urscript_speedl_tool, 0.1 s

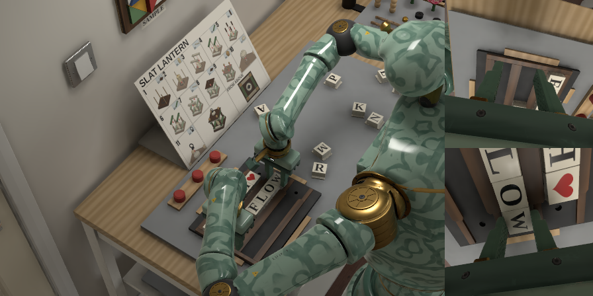R 70 1407 1077, 1 100 1, -81 0 58, 33. L -54 1335 847, 0 100 1, -81 0 59, 44. Base. Camera 1457, -4 76 64, 100 5 0

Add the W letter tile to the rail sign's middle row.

speedl(in_tool([0.100, 0.000, 0.000, 0.00, 0.00, 0.00]), a=5) # right
rq_move(201) # right
speedl(in_tool([0.000, 0.000, 0.000, 0.00, 0.00, 0.00]), a=5) # left
rq_move(154) # left
set_base([0.000, 0.000, 0.00])
